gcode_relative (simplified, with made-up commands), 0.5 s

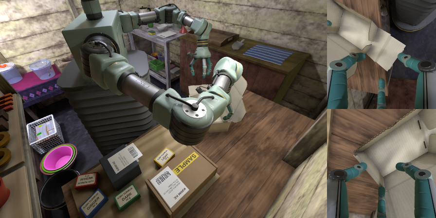R 478 -262 918, 1 9 -100, 92 39 5, 76, tips 0 -46 147, 39 23 147, -40 23 147. L 509 30 957, -5 -34 -94, -80 57 -17, 84, tips 0 50 147, 43 -25 147, -43 -25 147. Base. Camera 203 -729 1435, 6 73 -68, 99 -15 -6

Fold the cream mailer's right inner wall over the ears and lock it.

T1 G91 G1 X-1.5 Y1.8 Z-17.5 A-0.4 B0.2 C1.5 S76.3
T2 G91 G1 X0.0 Y0.0 Z0.0 A0.0 B0.0 C0.0 S84.4
